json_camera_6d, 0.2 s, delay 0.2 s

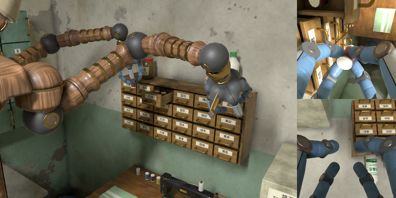R 299 20 974, 42 48 77, -28 -74 61, 44, tips 0 -32 179, 32 0 179, 0 32 179, -32 0 179. L -84 -101 1491, 20 81 55, 18 52 -83, 20, tips 0 19 178, 20 0 177, 0 -21 177, -20 0 178. Camera 1125, 1 -95 -31
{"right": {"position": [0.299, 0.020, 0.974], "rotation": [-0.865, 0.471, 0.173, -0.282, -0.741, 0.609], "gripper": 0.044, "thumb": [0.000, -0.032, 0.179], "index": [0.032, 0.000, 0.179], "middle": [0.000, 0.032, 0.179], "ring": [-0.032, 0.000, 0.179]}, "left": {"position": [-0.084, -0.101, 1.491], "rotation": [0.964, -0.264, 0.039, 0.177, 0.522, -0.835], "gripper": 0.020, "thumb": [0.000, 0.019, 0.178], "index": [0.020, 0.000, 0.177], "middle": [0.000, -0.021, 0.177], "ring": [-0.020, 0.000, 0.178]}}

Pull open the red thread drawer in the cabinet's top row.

{"right": {"position": [0.325, 0.030, 0.945], "rotation": [-0.870, 0.465, 0.163, -0.275, -0.732, 0.624], "gripper": 0.044, "thumb": [0.000, -0.032, 0.179], "index": [0.031, 0.000, 0.178], "middle": [0.000, 0.033, 0.179], "ring": [-0.033, 0.000, 0.179]}, "left": {"position": [0.012, -0.094, 1.475], "rotation": [0.970, -0.235, 0.056, 0.170, 0.498, -0.850], "gripper": 0.006, "thumb": [0.000, -0.009, 0.158], "index": [-0.014, -0.005, 0.154], "middle": [-0.002, 0.016, 0.151], "ring": [0.019, 0.006, 0.147]}}
